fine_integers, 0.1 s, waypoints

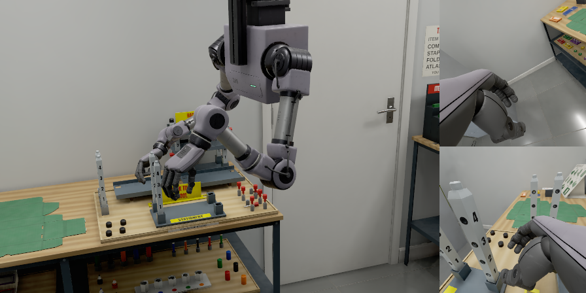R 352 -320 983, 17 64 -75, 98 -20 5, 38, tips 15 20 124, 23 73 125, 5 73 125, -11 40 66, -27 38 60. L 480 310 1185, 0 0 -100, -100 0 0, 38, tips 15 -21 124, 23 -73 125, 5 -73 125, -13 -74 122, -34 -74 109. Base. Camera 977 1534 1738, -43 -85 -31, -88 47 -4
35161,-31971,98280,-20078,-16647,-8003,3809,1464,2025,12388,2287,7347,12534,500,7321,12536,-1133,4036,6597,-2708,3778,5954,48011,30969,118496,-22190,22195,42,3751,1541,-2056,12420,2284,-7311,12525,500,-7303,12526,-1317,-7380,12177,-3380,-7438,10918,0,0,0

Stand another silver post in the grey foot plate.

35766,-34201,97937,-19916,-16750,-8274,3832,1471,1998,12390,2242,7270,12537,500,7299,12533,-1135,4037,6610,-2720,3796,5911,48016,30977,118502,-22213,22214,-1,3769,1538,-2000,12441,2282,-7304,12544,500,-7313,12531,-1360,-7407,12175,-3382,-7421,10918,-4,-6,-2
